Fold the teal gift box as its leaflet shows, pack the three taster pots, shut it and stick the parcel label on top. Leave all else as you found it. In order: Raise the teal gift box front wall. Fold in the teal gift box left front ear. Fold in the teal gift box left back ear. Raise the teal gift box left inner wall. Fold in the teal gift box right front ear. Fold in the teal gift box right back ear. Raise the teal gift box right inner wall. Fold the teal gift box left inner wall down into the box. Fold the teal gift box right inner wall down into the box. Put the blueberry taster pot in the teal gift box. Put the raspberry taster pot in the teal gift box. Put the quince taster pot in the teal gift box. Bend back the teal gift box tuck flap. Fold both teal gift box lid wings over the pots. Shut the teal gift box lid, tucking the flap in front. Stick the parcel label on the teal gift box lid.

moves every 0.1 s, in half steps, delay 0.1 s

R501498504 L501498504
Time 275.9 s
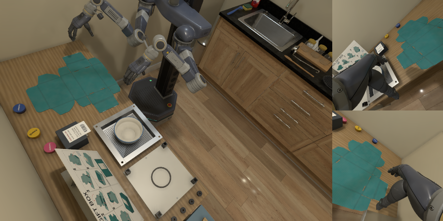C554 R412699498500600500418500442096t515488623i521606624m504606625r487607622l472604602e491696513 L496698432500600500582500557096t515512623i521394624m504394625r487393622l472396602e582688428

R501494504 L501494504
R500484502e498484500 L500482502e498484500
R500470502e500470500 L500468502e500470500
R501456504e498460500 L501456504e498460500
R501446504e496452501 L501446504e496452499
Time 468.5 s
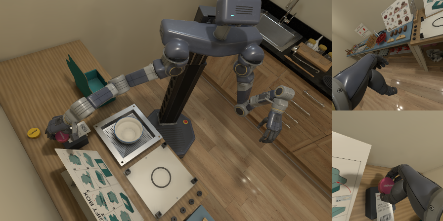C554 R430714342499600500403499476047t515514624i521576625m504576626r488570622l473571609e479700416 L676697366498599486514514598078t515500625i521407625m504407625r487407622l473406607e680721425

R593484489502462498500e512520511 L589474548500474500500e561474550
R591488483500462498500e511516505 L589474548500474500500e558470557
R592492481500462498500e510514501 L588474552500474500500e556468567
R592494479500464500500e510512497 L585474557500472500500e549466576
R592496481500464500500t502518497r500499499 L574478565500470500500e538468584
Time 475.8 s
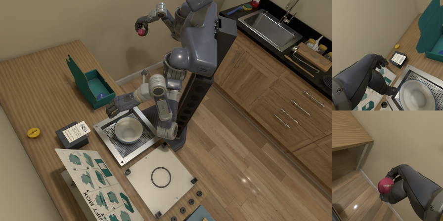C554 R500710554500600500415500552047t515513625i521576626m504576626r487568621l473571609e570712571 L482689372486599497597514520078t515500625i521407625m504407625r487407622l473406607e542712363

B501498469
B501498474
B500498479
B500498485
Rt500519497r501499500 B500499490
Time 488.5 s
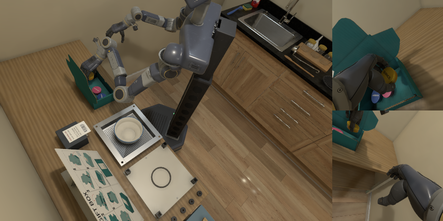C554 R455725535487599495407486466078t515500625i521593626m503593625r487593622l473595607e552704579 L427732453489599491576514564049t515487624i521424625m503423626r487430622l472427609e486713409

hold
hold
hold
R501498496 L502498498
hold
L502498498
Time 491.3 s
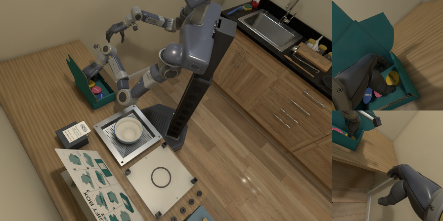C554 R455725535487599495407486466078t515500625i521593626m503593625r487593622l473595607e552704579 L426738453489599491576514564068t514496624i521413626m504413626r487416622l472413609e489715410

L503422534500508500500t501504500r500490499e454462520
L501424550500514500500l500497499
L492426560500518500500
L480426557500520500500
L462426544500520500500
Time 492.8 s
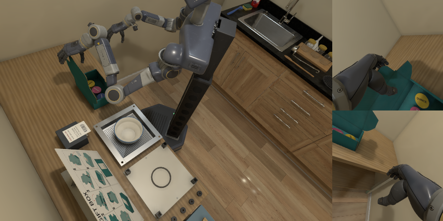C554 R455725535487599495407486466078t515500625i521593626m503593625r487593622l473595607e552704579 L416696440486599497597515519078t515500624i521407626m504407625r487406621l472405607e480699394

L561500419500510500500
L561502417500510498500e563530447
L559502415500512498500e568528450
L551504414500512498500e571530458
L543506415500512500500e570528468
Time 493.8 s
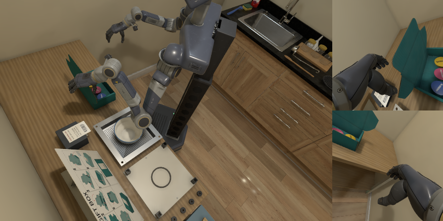C554 R455725535487599495407486466078t515500625i521593626m503593625r487593622l473595607e552704579 L437699400486599500599514500078t515500624i521407626m504407625r487406621l472405607e511713376

hold
hold
B499497505
B499491514
B498484524
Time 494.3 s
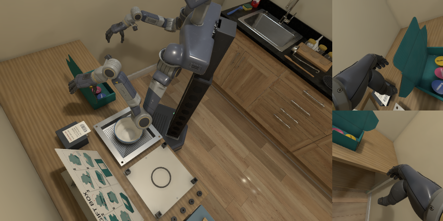C554 R454725533487599495408486464078t515500625i521593626m503593625r487593622l473595607e550704580 L439699398486599500599514502078t515500624i521407626m504407625r487406621l472405607e513713376

B497478533
B496473542
B495468550
B495463557
B495459563
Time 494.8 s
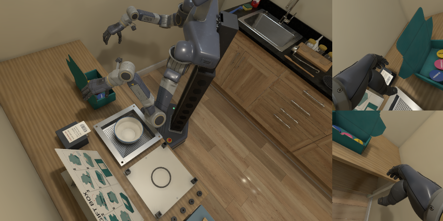C554 R451725528488599493415486449078t515500625i521593626m503593625r487593622l473595607e537704590 L458699392487599498597514519078t515500624i521407626m504407625r487406621l472405607e535713382

B495455569
B495453573
B495451576
B495450578
B495449579
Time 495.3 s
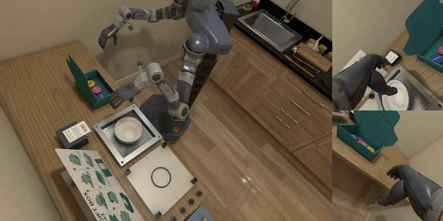C554 R446725517491599490433486427078t515500625i521593626m503593625r487593622l473595607e511704601 L491699389488599494588514545078t515500624i521407626m504407625r487406621l472405607e568713401

B495449578
R500500502 B495450576
B495453574
B495456569
B495459564
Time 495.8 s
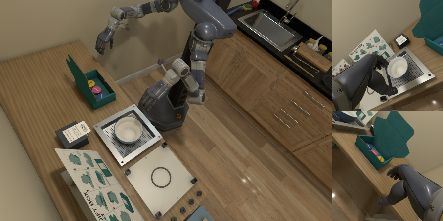C554 R444725505494599488456486411078t515500625i521593626m503593625r487593622l473595607e483704603 L525699395490599490571514569078t515500624i521407626m504407625r487406621l472405607e595713429

B495463557
B496468550
B497473542
B497478534
B497484524
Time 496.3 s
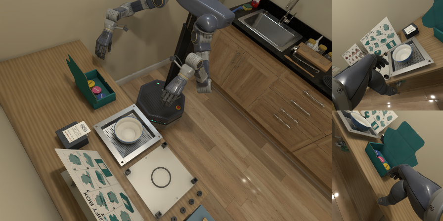C554 R445725497497599487473486405078t515500625i521593626m503593625r487593622l473595607e465704601 L544699404492599489558514581078t515500624i521407626m504407625r487406621l472405607e607713450

B498491514
B499497506
hold
hold
hold
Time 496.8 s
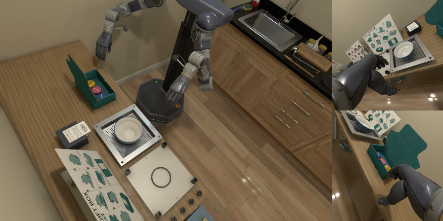C554 R446725495497599487476486404078t515500625i521593626m503593625r487593622l473595607e463704601 L548699405492599489555514582078t515500624i521407626m504407625r487406621l472405607e609713453

hold
R500494498498502500500i500501500m501499501l500499500 L495500505500502500500t500499500m500501500r500501500l500501500
R492474469488510504500t500508500i500492500m501490501r500492500l500492502 L464516515498512502500t500491500i500508500m500509500r500510500l500508502
R484452440477518507500t500511500i500490500m500488500r500489500l500491502 L431532526495524505500t500488500i500511500m500512500r500512500l500509502
R480444426473522510500t500510500i500490500m500490500r500489500l500491501 L415540530493530505500t500489500i500511500m500510500r500506500l500509501
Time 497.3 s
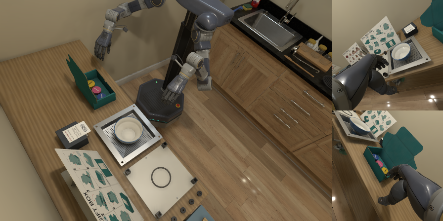C554 R444720488493597478469477408064t515507625i521586626m504585626r487586622l473588609e462704596 L539703408490599488563516576063t515492624i521415626m504415626r487415621l472412609e606716455

R478444426471522512500t500503500i500497500r500495500 L414538532495530505500t500492500i500503500m500502500r500504500
R480444426472522514500t500503500i500496500m500498500 L416536532495530505500t500499500i500502500m500502500r500503500
R480442426472524514500t500503500 L416536532495530507500t500494499i500505499m500503499e482514513
R481442424472524516500t500499500i500500499 L416536532495530507500t501484498i499511499m500507499e483510508
R481444424474524518500t500504499i500498499m500498499 L416536532495530507500t500501500i500499500m500501500e478508505
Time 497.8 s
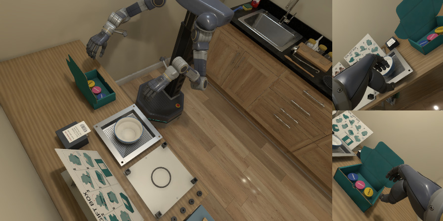C554 R437704466475587458455451425053t515512625i521580626m504580626r487581622l473582609e461706579 L515713416482597487581523554042t515480624i521425625m504422625r487420621l472418609e600720459

R481444424474522518500t500501500i500499500m500499500 L416536532497530508500m500498501
R479444424474522520500t500501500e507492422 L415538530497530510500
R479444424476524519500m500501500e509486418 L417540530495530511500i500499500m500499500
R481444424477524521500e515482415 L417540530495530511500
R482448426479522521500 L417538530497528510500
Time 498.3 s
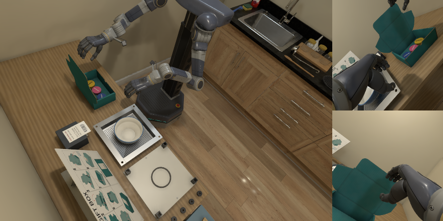C554 R430688444451570448452428449051t515514625i521579626m504580625r487581622l473582609e464703557 L490724424471595491591531528051t515486624i521420625m504420625r487420621l472418609e593721459

R479458432482520519500 L417536530498528512500
R474480445488514514500 L423538527498528514500
R472500461493506509500 L435536523498524514500
R481504482 L461522513
L489504506499504504500
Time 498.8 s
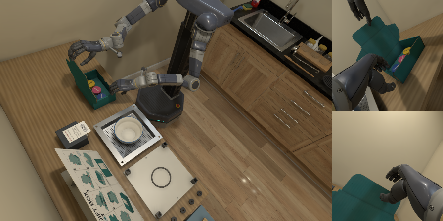C554 R424684430439559447455419461051t515514625i521579626m504580625r487581622l473582609e467698543 L471734430460592497591540508051t515486624i521420625m504420625r487420621l472418609e586720456

L502496502
R501498504
R500502502t500504500i500496500m500496500r500495499l500495500 L502500500
R498510502t500505500i500495500m500495500 L500512500
R501518504t500505500i500495500m500495500r500495500l500495500 L498524502
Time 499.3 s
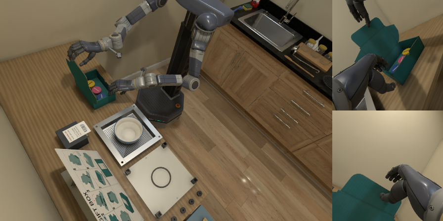C554 R424684430439559447456419461045t515516625i521576626m504577625r487577621l473578609e468699544 L471735430459591497591541507051t515486624i521420625m504420625r487420621l472418609e586720457

R501522504t500505500i500494500m500495500r500495500l500495500 L499526504
R501522504t500504500i500494500m500495500r500495500l500495500 L501520504
R501520504t500504500i500494500m500495500r500495500l500495500
R500518502t500505500i500494500m500495500r500495500l500495500 L502510502
R500512500t500505500i500494500m500495500r500495500l500495500
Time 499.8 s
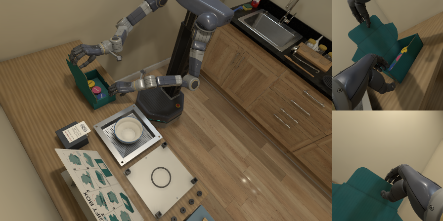C554 R424690431439559447456419462030t515523625i521567626m504569625r487569621l473571609e469701545 L471738430458591496590542507052t515486624i521420625m504419625r487420621l472418609e587721458

R500504500t500505500i500494500m500495500r500495500l500495500
R500500502t500505500i500494500m500495500r500495500l500495500 Lm500502501
Rt499505500i500494500m500495500r500495500l500495500
Rt499505500m500495500r500495500l500501500 Lm500503501
Rt500500499i500499499m500495500r500495500
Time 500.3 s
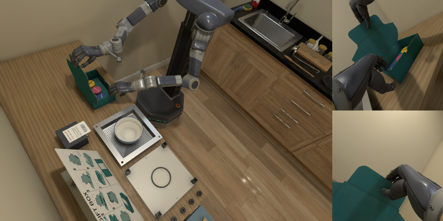C554 R424691431439559447456419461016t515529625i521560626m504561625r487561621l473565609e469702545 L471738430458591496590542507052t515486624i521420625m504419625r487420621l472418609e587721459

Rt500500499m500495500r500495500 L500510502501500496500
Rm500495500r500495500
Rm500495500r500501500 Lm500504501
R500500502498502500500m500495500
R503500506t500504499i500499499m500500499r500498499 L500510502
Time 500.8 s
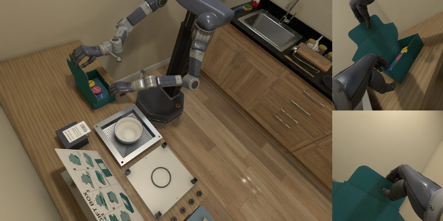C554 R424691431438558447456419462013t515529624i521560625m504553626r487559622l473567609e469702545 L471738430458591496590542507051t515486624i521420625m504419625r487420621l472418609e587721458

R507500507496500503500t501511498i500495499m500499499r500498499
R507500509497500505500t501516496i500492498m500497498r500498499e497504508 L500510502
R509500509497500506500t501515496m500496498r501498499l500499500 Lm500504501
R510502511491500509500t501514496i499492497m500494497r501497499
R512506511488500514500i499492497
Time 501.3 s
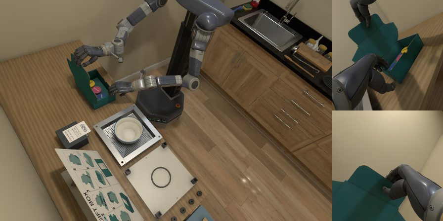C554 R426691433436553445460415465006t516534623i521557624m504553625r488558621l473567609e470704547 L471738430458591496590543507051t515486624i521420625m504420626r487420621l472418609e587721458

R512510512483500521500m501494497
R512514514477500525500i500493498 Lm500504500
R514520516476502528500l500499500
R514526514476502528500
R512532512476500528500
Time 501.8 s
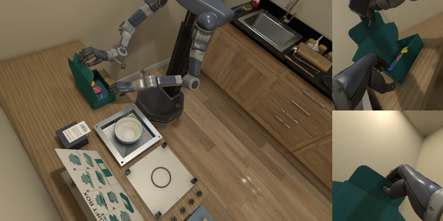C554 R430693436426525438480403484005t516535623i521558625m504553625r488558621l473567609e473710551 L471738430458591496590542507051t515486624i521420625m504419626r487420621l472418609e587721458

R510538511478500527500
R507540507481500523500
R503540504486500518500 Lm500505499
R500538502489500512500t500506498m500492496
R498538500493500507500
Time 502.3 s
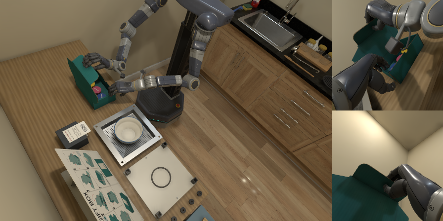C554 R432700438424500435500400500000t516541622i521555624m504555625r488557621l473566609e475709547 L471738430458591496590542507051t515486624i521420625m504420625r487420621l472418609e587721458

R496538499497500505500l500499500
R495536497498500502500
R494534497m501491495
R491530495500502500500m501491496
R494520497 Lm501505501
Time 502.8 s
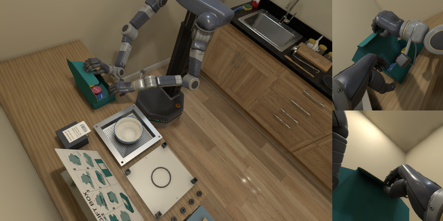C554 R431708437424495435504400503001t515539623i521554624m505555625r488555620l473565609e479707540 L471738430458591496590542507051t515486624i521420625m504420625r487420621l472418609e587721458

Rm500491497
Rm500491496
Rm500489495 Lm500506500
R498508500t501505498i500497499m500491496 Lt500499500m500504500r500501500l500501500
R500514502503500494500t500502500i500499500m500497499 Li500501500
R503518504507500491500t500499500i500501500m501501500r500501500l500501500 Lm500505500
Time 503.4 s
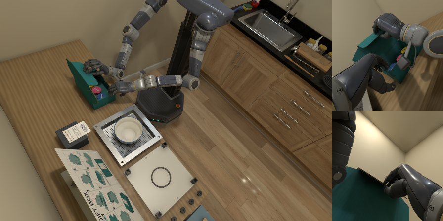C554 R431709437424496435503400503003t515538623i521556625m503557627r488555620l473565609e480708539 L471738430458591496590542507051t515486624i521421625m504420626r487420621l472418609e587721458

R501522504512500486500t500498500i500501499m501501499r500503500l500503500
R498524502516500482500t500497500i500501499m501501499r500504500l500504500
R498522500515500480500t500496500i500501499m500500498r500504500l500505500
R498522498515500480500t500486501i500511500m500509497r500512501l500511500 Lm500506499
R496520499516500482500t500479501i499520500m500517496r500519501l500514500
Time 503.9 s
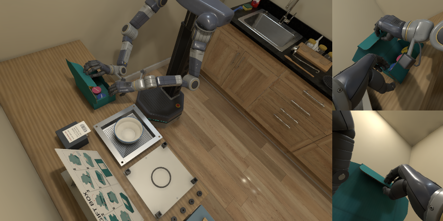C554 R432714437425515436489401491020t515531623i521564625m504569627r488563621l473573609e478711547 L471738430458591496590542507050t515486624i521421625m504420625r487420621l472418609e587721458

R496518499516500482500t500484501i499522500m500515497l500509500
R498512500514500484500i499515499m500510497 Lm500506500
R500506502511500488500i500508499m500504499r499503500
R507498509i500498500m500499500 Lm500506500
R512488514500500500500i500493501m500495502
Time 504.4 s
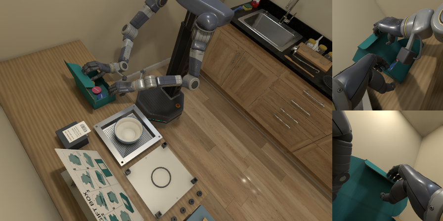C554 R432717437427530438477405480056t515515624i521587624m504585623r487582622l473582609e478714552 L471738430458591496590542507050t515485624i521421625m504420625r487420621l472418609e587721458

R514476516495500505500i500492501m500494502r500498500 Lm500507500
R514466514493500505500m500494501 L500508502
R509456509495500507500i501496500 L502498502e500492488
R505452507495500505500i501497500m500497500 L502486500504498497500
R519458524493498495500i500499500 L503474494508494501500
